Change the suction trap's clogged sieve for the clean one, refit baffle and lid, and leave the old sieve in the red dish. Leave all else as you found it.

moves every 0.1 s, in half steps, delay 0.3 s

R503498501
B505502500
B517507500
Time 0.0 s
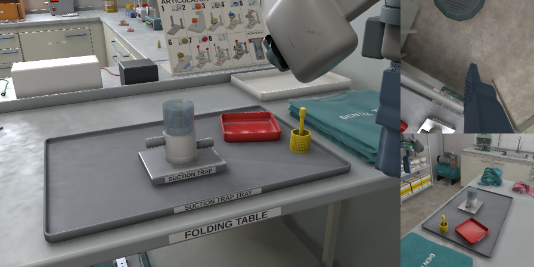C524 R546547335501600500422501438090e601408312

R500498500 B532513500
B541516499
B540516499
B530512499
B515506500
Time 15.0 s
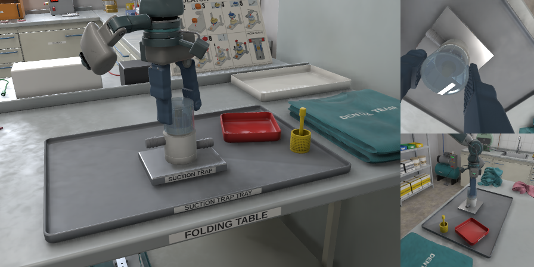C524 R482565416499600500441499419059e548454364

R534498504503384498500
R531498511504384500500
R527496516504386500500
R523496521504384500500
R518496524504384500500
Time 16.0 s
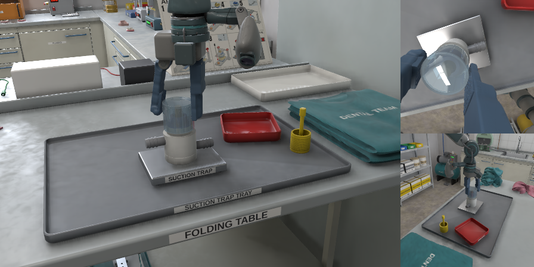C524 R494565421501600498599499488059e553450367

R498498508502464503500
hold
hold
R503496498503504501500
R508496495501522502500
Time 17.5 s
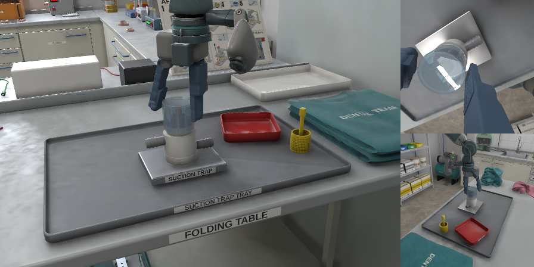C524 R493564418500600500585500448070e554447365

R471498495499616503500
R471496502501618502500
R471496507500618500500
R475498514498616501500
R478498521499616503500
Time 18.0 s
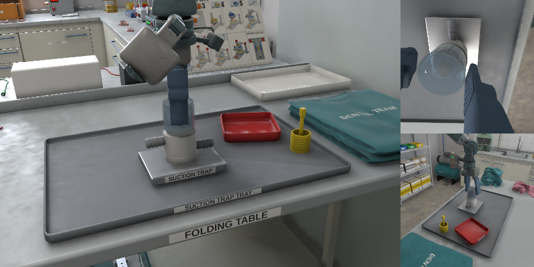C524 R486565414500600500498500400070e550450363

R485496524501616502500
R490496528501616502500
R495498529501616502500
R502498532501616502500
R508496531501616502500
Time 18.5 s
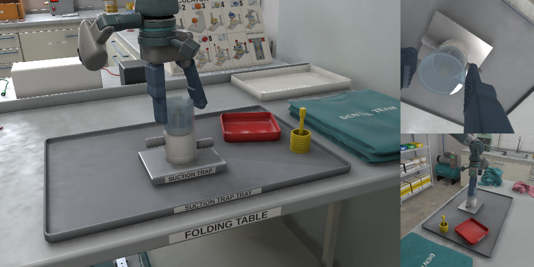C524 R479565418501600500412500452070e546457365

R514496529501616502500
R522496526501616502500
R529498522501616502500
R531496515498616501500
R533496510498616501500
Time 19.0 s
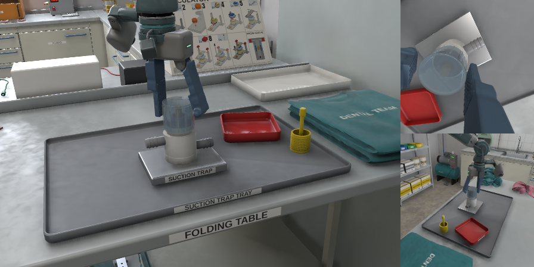C524 R479565425500600500409500542070e546462369

R534498504500616500500
R534498497500612500500
R526498493500592500500
R518496491500566500500
R509496492500536500500
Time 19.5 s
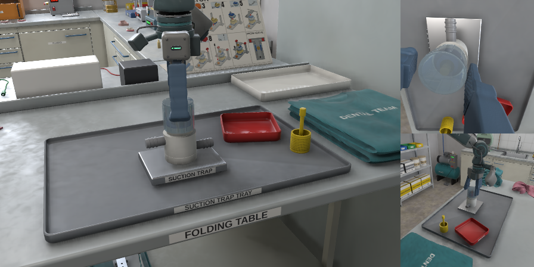C524 R487565430500600500501500600070e550459371

hold
R503498498
hold
hold
R502496496
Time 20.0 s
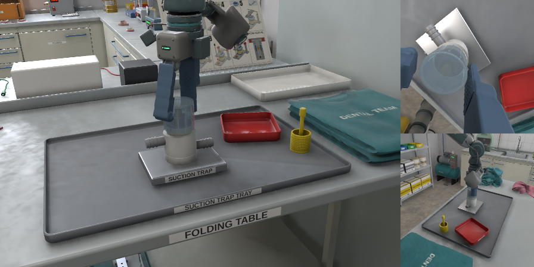C524 R490565429500600500551500586070e552455370

R500496496500500500460
R500496496500500500460
R501498497500500500460
R501498497500500500460
R502498499500500500490
R502498499500500500490
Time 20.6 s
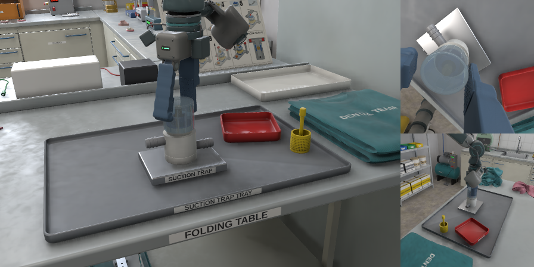C524 R490565428500600500550500586070e552455370

R502498499500496500490
R497498502500476500500
R491498504500450500500
R483498504502422499500
R478498500502402499500
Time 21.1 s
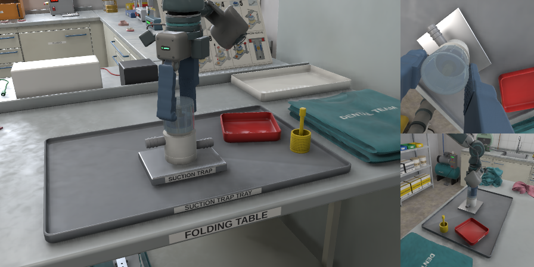C524 R490565428500600500548500588059e552455370

R476498496502394499500
R475498490502392499500
R479498485502392499500
R480498480502392499500
R485498477503392501500
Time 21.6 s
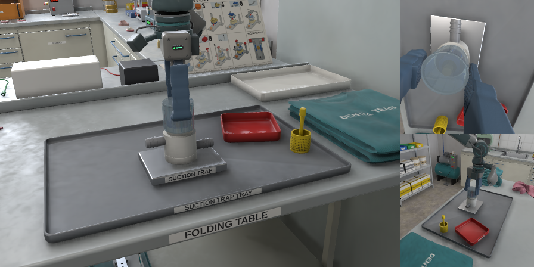C524 R485564429500600500472500596059e550459371

R487498473503390501500
R493498471503392501500
R498498468503392501500
R504498469501392502500
R508498468501392502500
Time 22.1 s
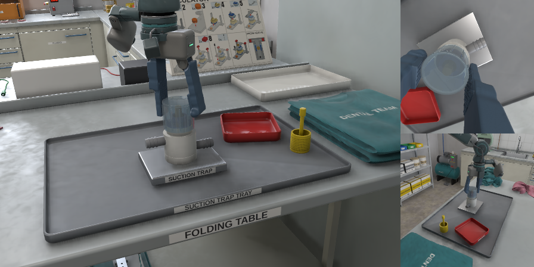C524 R480564424500600500405500530059e547461368

R515498471500392500500
R520498473500392500500
R524498478500392500500
R526496481500396500500
R525494486502414499500
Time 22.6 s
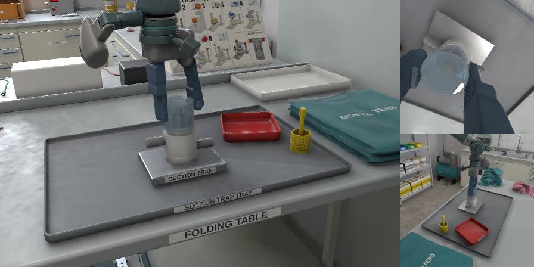C524 R481564418500600500422500438059e547456365

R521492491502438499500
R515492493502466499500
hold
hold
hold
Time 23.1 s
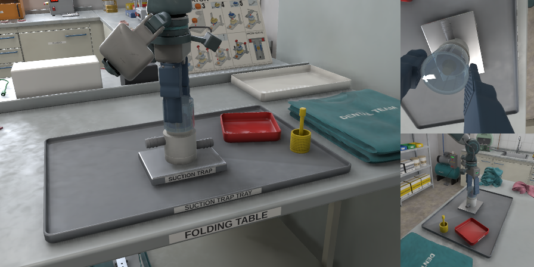C524 R485564415499600500486500401059e550450363

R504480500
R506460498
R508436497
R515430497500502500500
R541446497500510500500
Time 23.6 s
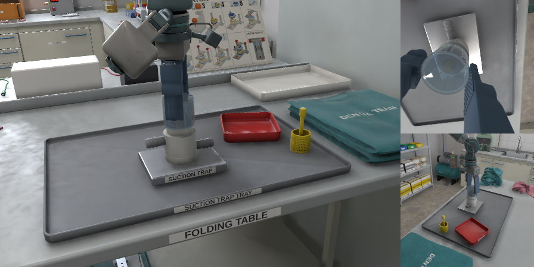C524 R485561415500600500489500401059e550449362

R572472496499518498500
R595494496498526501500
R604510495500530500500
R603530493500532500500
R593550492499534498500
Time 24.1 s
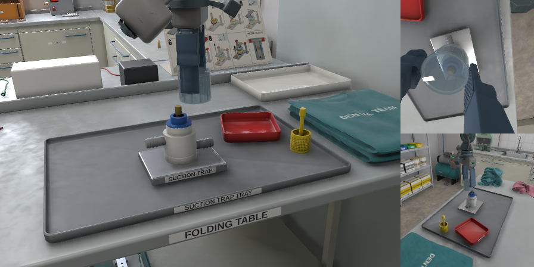C524 R495550414500600500480500402059e557439360

R577572493499534498500
R559586495500532500500
R541594497500532500500
R527596497502530499500
R515582497502520499500
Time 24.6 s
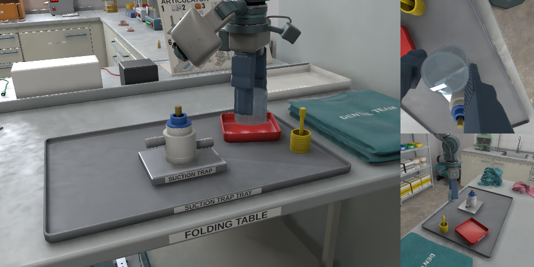C524 R517560413500600500454499411059e567432361

R505562497
R502538499501502502500
R502520499
R502506499
hold
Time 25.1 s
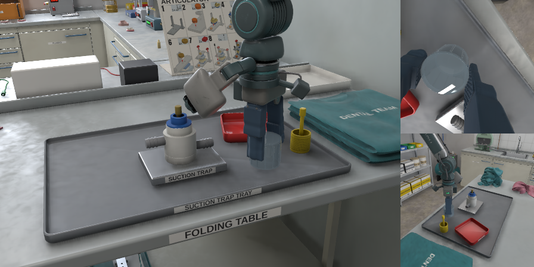C524 R523584412500600500437500422059e563442369

hold
hold
R502498499500500500511
hold
hold
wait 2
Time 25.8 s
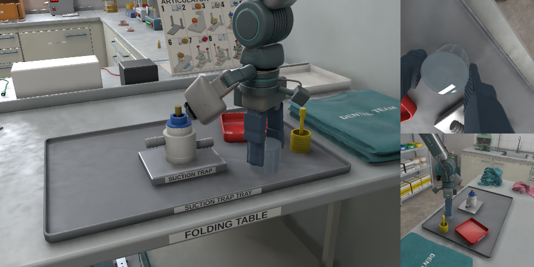C524 R523585412500600500437500422059e562444370

R502498499
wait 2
R500476496
R496452493500500500480
R494418494503500505500
R489398498508502509500
R467390505514502517500
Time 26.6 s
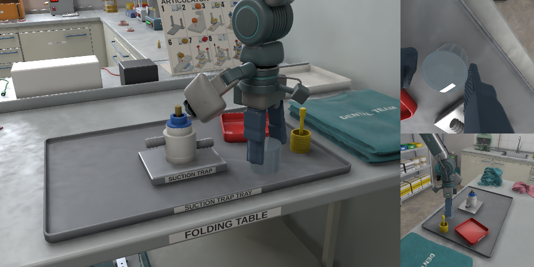C524 R523583412500600500437500422070e562443369

R439402509521502525500
R408426512524502530500
R390448514524502530500
R383470514523502528500
R390484514522502526500
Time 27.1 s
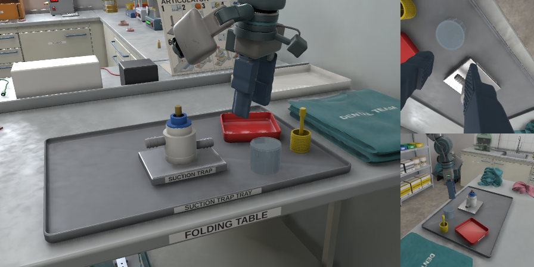C524 R513559413486598512436500423050e569429358

R414494508516502521500
R444496505509500511500
R473496503503500505500
hold
R502498499501500502500
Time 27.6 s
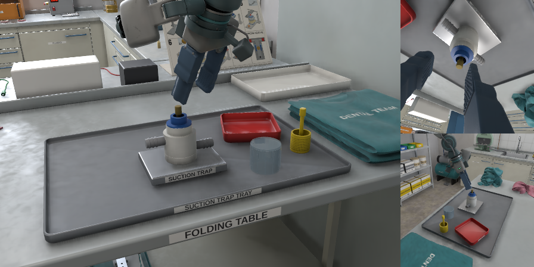C524 R487554416467590529434500425050e563430353

R504498500
hold
hold
hold
R496514505
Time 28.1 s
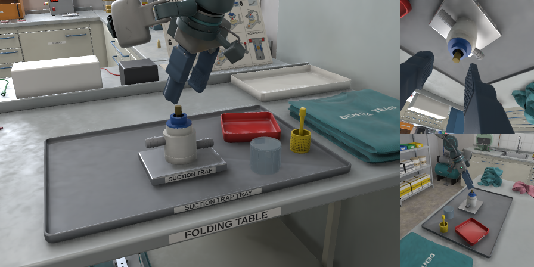C524 R484554417466589530435500424050e561431353

R490532511
R486546516
R486546519
R493536514
R499520513
R502506506
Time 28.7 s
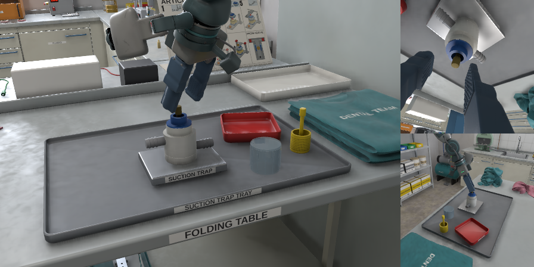C524 R482560419466589530435500424050e558436356

hold
hold
R502498499500500500460
R503498498500500500460
R504498500500500500460
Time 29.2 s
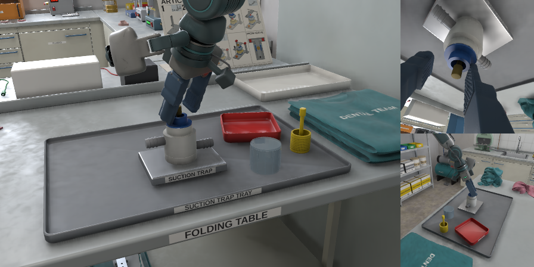C524 R481565422466589530435500424050e556440359

R503496501500500500468
hold
R502496499
hold
hold
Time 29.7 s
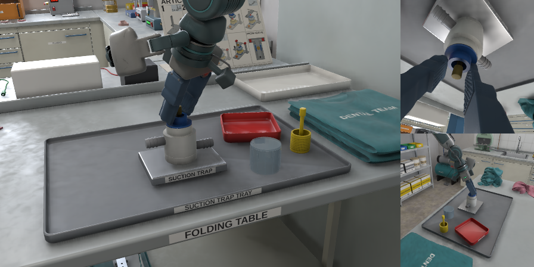C524 R481565422466589530435500424030e556440359

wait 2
R503480498
R502458499
R501434497
R494426494
R471440481500498500500
R445466467500494500500
R422492453500492500500
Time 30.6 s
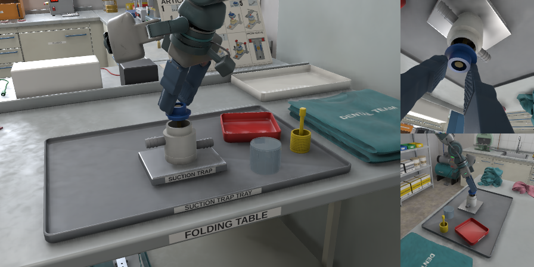C524 R481558422466589530435500424030e558436357

R410508446500490500500
R412528445501488502500
R420546450499488503500
R433568460499488503500
R448584467499488503500
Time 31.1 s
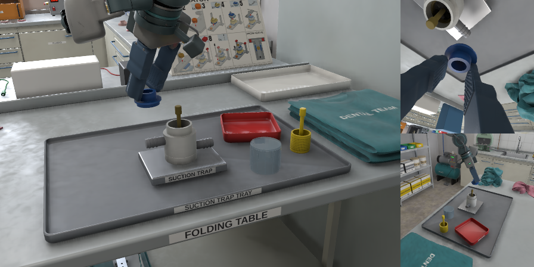C524 R466551413465589528438501421030e553437352

R466598477501488502500
R479598485501490502500
R491586494501492502500
R498566497
R503542498
